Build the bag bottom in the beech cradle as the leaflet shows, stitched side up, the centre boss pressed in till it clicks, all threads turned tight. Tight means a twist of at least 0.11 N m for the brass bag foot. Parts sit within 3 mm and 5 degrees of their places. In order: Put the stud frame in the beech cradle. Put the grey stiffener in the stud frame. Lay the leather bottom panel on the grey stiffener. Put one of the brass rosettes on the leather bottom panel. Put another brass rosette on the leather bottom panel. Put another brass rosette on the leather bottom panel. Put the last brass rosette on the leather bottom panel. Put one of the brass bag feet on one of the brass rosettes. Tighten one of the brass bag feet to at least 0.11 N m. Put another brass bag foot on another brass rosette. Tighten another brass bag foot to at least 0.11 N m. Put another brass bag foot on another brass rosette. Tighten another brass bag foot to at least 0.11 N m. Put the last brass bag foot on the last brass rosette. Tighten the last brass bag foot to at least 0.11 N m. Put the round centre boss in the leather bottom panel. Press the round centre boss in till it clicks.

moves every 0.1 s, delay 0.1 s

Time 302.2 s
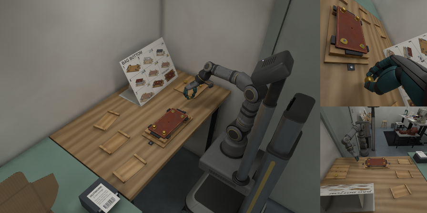C541 R545734539501600500401501488010t513527604i521548606m506550605e613678481

R483498457499476500500
R483499457499476500500
R483500457499475500500
R484500459499476500500
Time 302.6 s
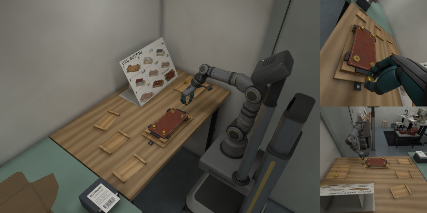C541 R541733527500600500406500465010t513527604i521548606m506549605e614678480

R485500463499478500500
R489500471500483500500
R492499480500488500500
R496499489
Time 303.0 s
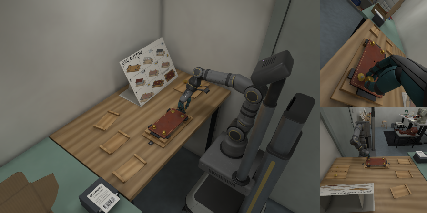C541 R536733513500600500419500441010t513527604i521548606m506549605e613678481

R498499495499497501500
R499500499
hold
hold
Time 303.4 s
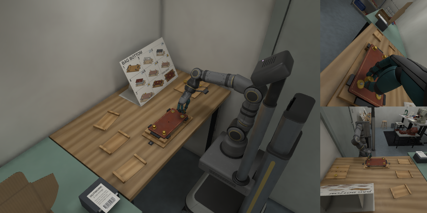C541 R534733509500600500424500435010t513527604i521548606m506549605e613678481

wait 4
R500499502
hold
hold
R500500501
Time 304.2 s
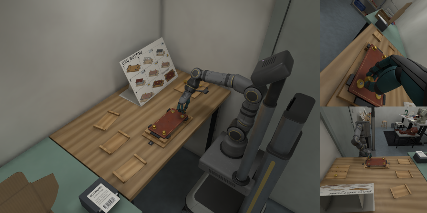C541 R534733509500600500424499435010t513527604i521548606m506549605e613678481

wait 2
R500502500
R500505500500500499500
R500510500501500499500
R499513500
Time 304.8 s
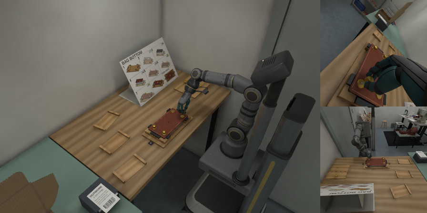C541 R534734509500600500424500435010t513527604i521548606m506549605e613678481

R499514501
R499513501
R500510501
R500508500
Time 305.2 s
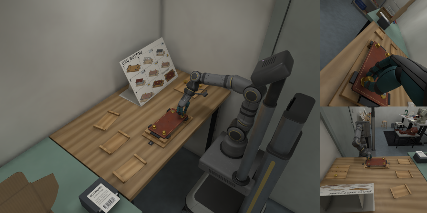C541 R534738509500600501424501435010t513527604i521548606m506549605e612678482

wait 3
Rt502512497m499495498
Rt502514496i498493498m499494498
Re502500504
hold
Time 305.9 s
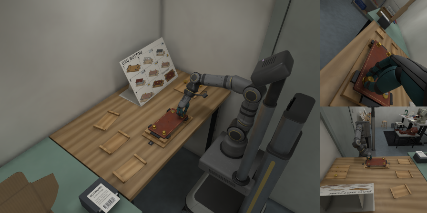C541 R534740509500600500424501435009t513526604i521548606m505549605e612678482

Ri498493497e506500509
Re508500510
Re509501512
R500501501500502500500
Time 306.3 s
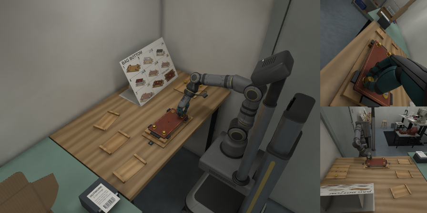C541 R534740509500600500424501435009t513526604i521547606m505549605e614678484

R500500501500508500500e512502506
R500500502500518500500
R499500502500535500500
R499500502500552500500
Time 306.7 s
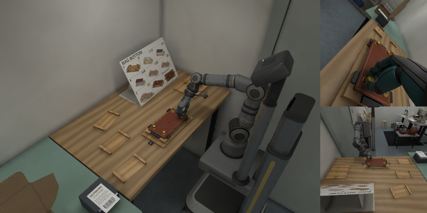C541 R534740509500600500421501438009t513527604i521548605m505549605e617678486

R499500501500563501500
R499500501500568501500
R499500501500570501500
R499500501500570501500
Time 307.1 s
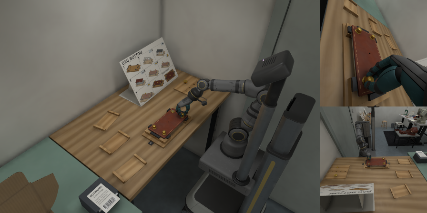C541 R534740510501600500400501500009t513527604i521548606m505549605e628681478

R499500501501570501500
R499500501501570501500
R499501501500571500500e459506463
R499501501500571500500e456498487
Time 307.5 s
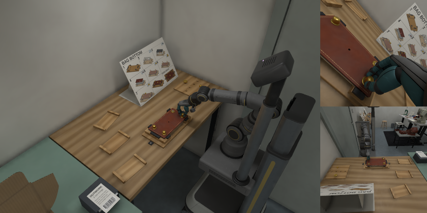C541 R534740510500600500429500571009t513527604i521548606m505549605e624684459

R499501501500570500500
R500500501501569500500e447493509
R500500501501569500500
R500500501500570500500e438503510
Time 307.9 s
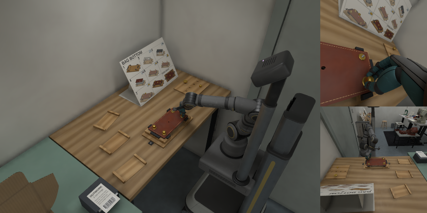C541 R534740510500600500500500600009t513527604i521548605m505549605e609683456

R500499501499570500500
R500500501499568500500
R500500501499550500500
R500500501499529500500
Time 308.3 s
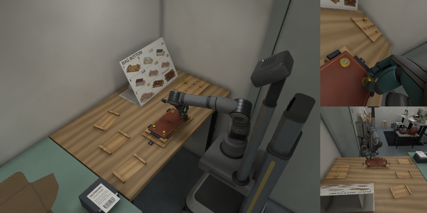C541 R534740510500600501571500571009t513527604i521548605m505549605e589686457

R500500500
hold
hold
R500500500499500500500
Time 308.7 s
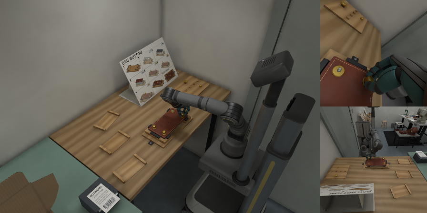C541 R534740510500600501586500551009t513527604i521548605m505549605e582689457

Rt501507498i499496499m500497499
Rt500501500i500499500m500499500
Rt500499500i500501500m500501500
Rt500498500i500501500m500502500
Rt500498500i500502500m500502500
Rt500497500i500502500m500503500
Rt500497500i499504499m500504500
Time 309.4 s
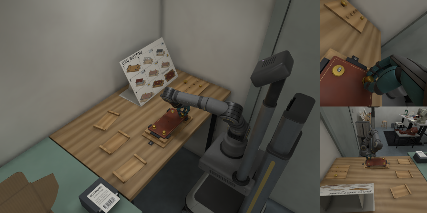C541 R534740510500600500586500551014t513525604i521551606m505551606e582689457

Rt500499500i499504499
Ri500502500
Ri500503500m500502500
hold
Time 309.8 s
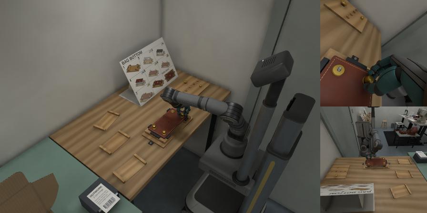C541 R534740510500600500586500551019t513523605i520554605m505555606e582689457

Ri499501500
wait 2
R500499501500492500500
R500499501500482500500
R500499500500465500500
R501499500500450500500
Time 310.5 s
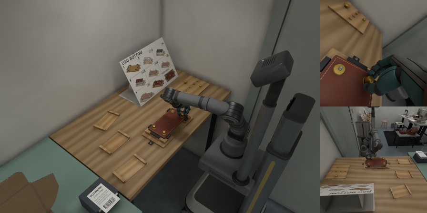C541 R534740510500600500582500557021t513523605i520556606m505556606e583688457

R501500500500439500500
R500501501500435499500
R500502501500433499500
R499501500500431499500
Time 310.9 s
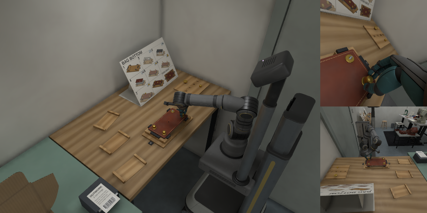C541 R534739510500600500535500594021t513523605i520556606m505556606e601683459

R500500500500430500500
R500499500500429501500
R500499501500429501500
R500499501500429501500
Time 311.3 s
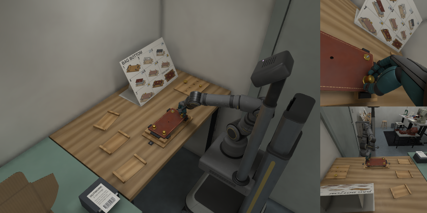C541 R534740509501600499458501591021t513523605i520556606m505556606e619683459

R500499502500430501500
R500500502500430501500
R500501503500430501500
R500501503500429500500
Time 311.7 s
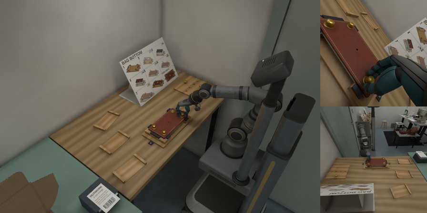C541 R534739509501600499406501533021t513523605i520556606m505556606e631683474

R500501503500429501500
R499500502500429501500
R499500502500429501500
R499500502500429501500
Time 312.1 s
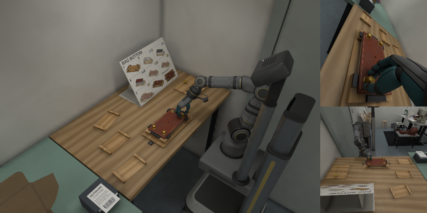C541 R534740509501600499410501456021t513523605i520556606m505556606e624680489

R499500501500429501500
R499499501500429501500
R500499500499429500500
R500500501499430500500
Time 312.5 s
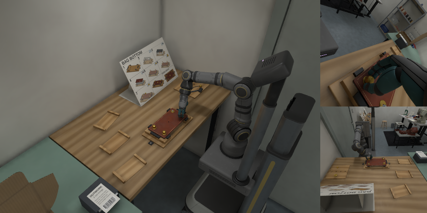C541 R534740510500600501470501405021t513523605i520556606m505556606e599678488

R500501501499447499500
R500501501499469499500
hold
R501500501
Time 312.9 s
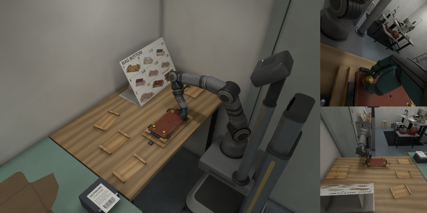C541 R533740510500600500533500406021t513523605i520556606m505556606e583683486

hold
hold
R500500501500501500500t500505500i500495500m501495500
R500500501500502500500i500494500m501494500
R500500501500504500500t500505500i500494500m500494500
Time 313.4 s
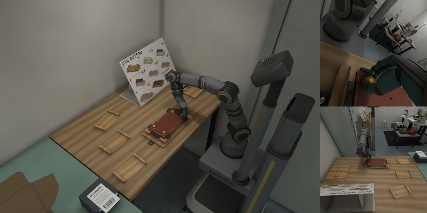C541 R534740510500600500536500407019t513524605i520555606m505555606e582683486

R501500501500506500500t500499500i500494500m500494500
R501500500500509500500i500499499m500494499
R501500501500513500500t500505499i500497499m500498499
R500500501500524500500t501512497i499496498m500497498
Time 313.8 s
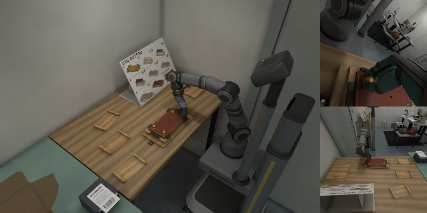C541 R534740510500600500531500405013t513525605i520550606m505550606e583682486

R500500501500537500500t502516495i499494498m499496497
R500499501500552500500t502512497i499495499
R501499501500563500500t503513496i499494498m499495497
R501499501500569500500t503513496m500494497
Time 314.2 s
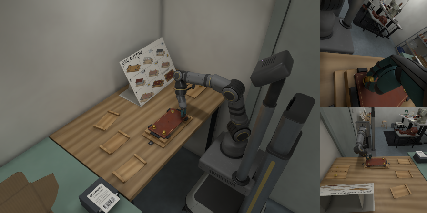C541 R534740510500600501494501400010t512527604i520550606m505549605e591680487

R501499500499572501500t503515495i498492497m500493497
R500499500500573501500
R500499500500573501500
R500499500501573501500
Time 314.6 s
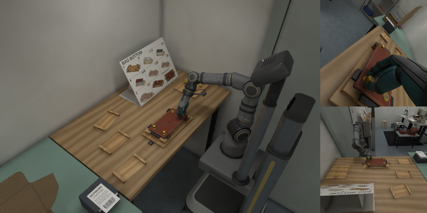C541 R534740510501600500432501427010t511527604i520550605m505549605e617679491

R500498500501573502500
R500498500501573501500
R499499500501573501500t504514495
R499499501501573501500
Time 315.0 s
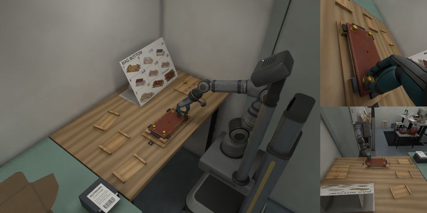C541 R534740510501600499400501500010t511527604i520550605m505550605e631682480

R499500501501573500500
R499500501501573500500
R499500501501573500500
R499500501502573500500
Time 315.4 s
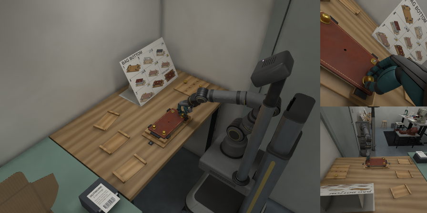C541 R534740510500600498432501573010t512527604i520550606m505549605e624683463

R499499501501571499500e444491508
R499499501501562499500
R500499501501552499500
R500499501500543500500e467492542
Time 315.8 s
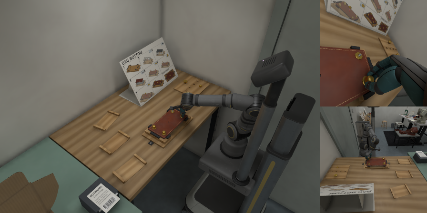C541 R534740510500600499515500599010t512527604i520550606m505549605e607681462

R500497501500541501500e468499522
R501497501500546501500e459511490
R500498501500552500500
R499501501499543499500
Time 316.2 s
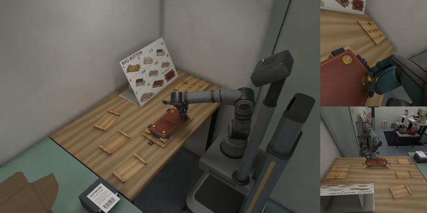C541 R534740510499600500561500580010t513527604i520550606m505549605e596680469

R499502501499527499500
hold
hold
hold
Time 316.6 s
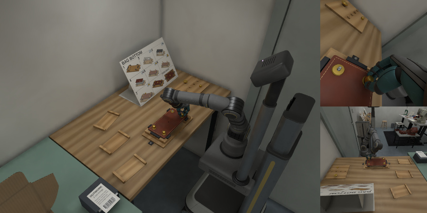C541 R534740510500600500586500551010t513527604i520550606m505549605e584686462

hold
hold
hold
R501498501
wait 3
R500498502500498500500t502509497i499495498m500496498
R500498502500495500500t501502500i500499500m500499500
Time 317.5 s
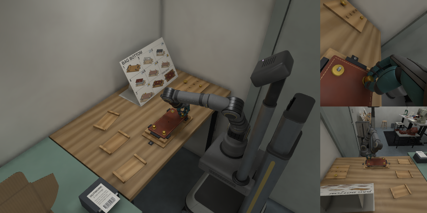C541 R534740509500600500586500550010t513527604i520550606m505549605e584686462

R500499501500489500500t500499500i500501500m500501500
R500499501500481500500t500499500i500501500m500502500
R501499501500470500500t500499500i500502500m500502500e533484517
R500499501500460500500t500498500i500502500m500503500e542483520
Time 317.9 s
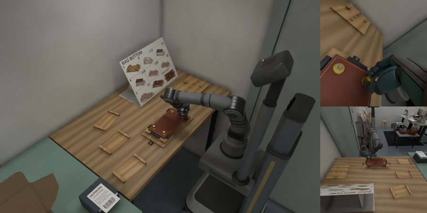C541 R534740510500600500581500559014t513525605i520552606m505550605e586685463

R500501501499450500500t500497500i500503500m500503500e546490502
R500502500499442500500e548499481
R500501500500435500500t500499500i500502500m500503500
R500498500500432500500t500501500
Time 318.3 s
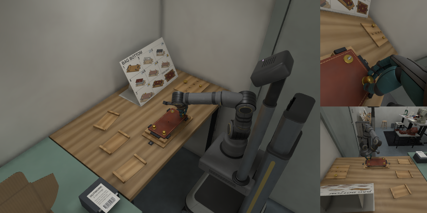C541 R534740510500600500541500591019t513522605i520555606m506553605e600681464

R501497501500430501500t500501500
R500498501500429501500
R500498501500429501500
R500499501501429501500
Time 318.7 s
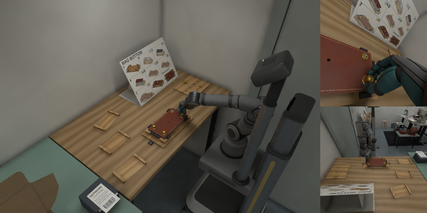C541 R534740510501600499465501594020t513523605i520556606m506556606e618683459

R500499502501429501500
R500500502500429501500
R500501503500429500500
R500501503500429500500
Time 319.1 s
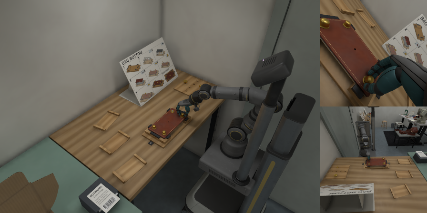C541 R534739509500600499408501539020t513523605i520556606m506556606e631682472

R500501502500429501500
R500501502500429501500
R499500502500429501500
R499500502500429501500
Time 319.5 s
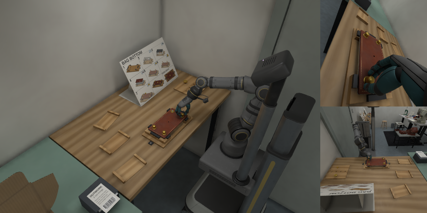C541 R534740509501600499408501461020t513523605i520556606m506556606e626680489

R499499502500429501500
R499499501500429501500
R499499501500429501500
R500500500499428500500
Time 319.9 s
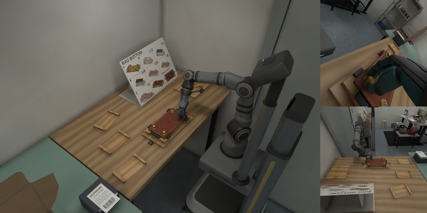C541 R534740510500600500454501411020t513523605i520556606m506556606e602678489

R500501501499440499500
R500501501499462498500
hold
R501500501
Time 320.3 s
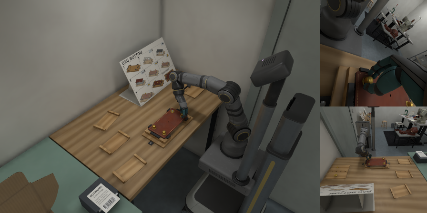C541 R534739510499600500531500405020t513523605i520556606m506556606e583682485

hold
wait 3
R500501501
hold
R500501500
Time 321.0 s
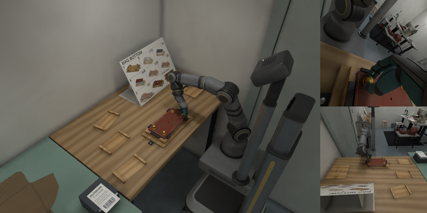C541 R534740510500600500536500407020t513523605i520556606m506556606e582683485

hold
hold
hold
R500500501500501500500t500503500i500495500m500497500
R500500501500502500500t500505500i500493500m500494500
